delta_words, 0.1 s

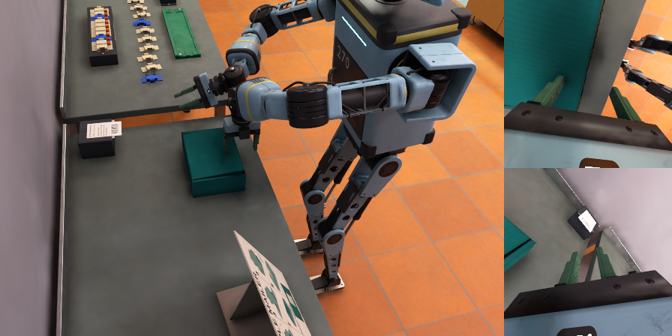R -194 923 1238, -91 34 -23, -40 -84 36, 31. L 24 978 1068, 2 100 0, 97 -2 25, 86. Base. Camera 1876, 4 71 71, 100 -6 0

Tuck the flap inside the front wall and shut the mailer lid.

R left 52 up 5 away 10 tipaway 15 ccw 4 tipleft 2 open 3 L right 1 down 11 tipaway 1 tipright 2 close 1 B500500500
